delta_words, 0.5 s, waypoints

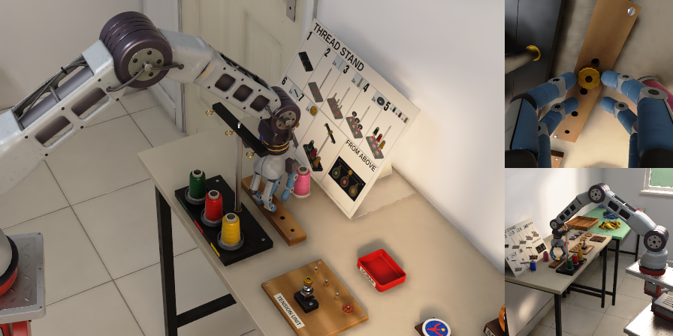R 80 1324 1391, 0 100 0, 62 0 78, 29, tips 18 -22 146, 18 23 146, -18 23 146, -18 -22 147. Camera 1363, 2 66 75, 100 -3 0

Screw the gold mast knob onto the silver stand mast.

R down 4 tipaway 0 close 23t500523490i500467485m500468487r500532486
